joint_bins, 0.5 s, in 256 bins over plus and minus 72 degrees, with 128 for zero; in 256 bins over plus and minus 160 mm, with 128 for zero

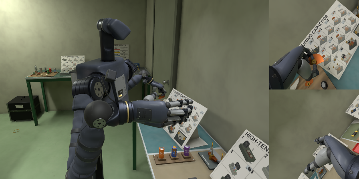R joints 13 36 44 129 91 -77 74, 423 -315 510, 32 95 -4, 95 -32 -1, 96, tips 15 -12 123, 21 106 124, 4 106 125, -13 107 122, -28 104 102. L joints -38 15 72 134 67 -77 -22, 234 511 201, 19 6 -98, -97 -17 -19, 9, tips 17 -30 107, 18 -63 108, 6 -45 64, -10 -43 57, -22 -42 51. Torso joints 838. Base. Camera 489 -833 711, -32 89 -32, 94 33 0

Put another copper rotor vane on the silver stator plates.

128 128 128 128 128 128 128 255 128 128 128 128 128 128 128 128 128 128 128 128 128 128 128 143 151 100 138 122 117 154 0 128 128 128 128 128 128 128 128 128 128 128 128 128 128 128 128 128 128 128
